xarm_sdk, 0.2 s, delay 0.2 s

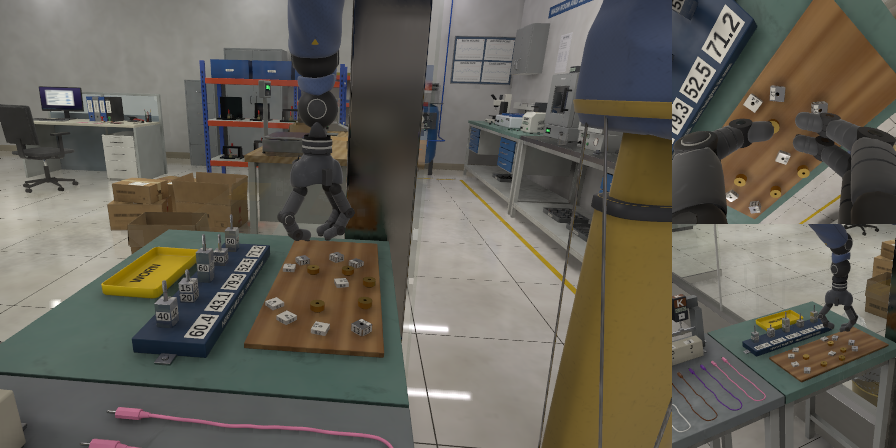R -191 -773 77, 0 0 -100, -42 91 0, 24, tips 0 -24 159, 15 22 160, -15 22 160. Base. Camera 629 -837 373, -94 12 -31, 12 99 3
arm.set_servo_cartesian([-190.7, -773.4, 77.2, -179.8, -0.1, -155.1])
arm.set_gripper_position(131)
arm.move_thumb(0.0, -23.6, 158.7)
arm.move_index(15.2, 22.4, 160.4)
arm.move_middle(-15.2, 22.4, 160.4)
base.move(0.0, 0.0, 0.0)

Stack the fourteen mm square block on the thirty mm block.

arm.set_servo_cartesian([-225.1, -723.9, 54.3, -179.7, 0.0, -148.0])
arm.set_gripper_position(132)
arm.move_thumb(0.0, -24.1, 158.7)
arm.move_index(15.2, 22.0, 160.3)
arm.move_middle(-15.2, 22.0, 160.3)
base.move(0.0, 0.1, 0.0)
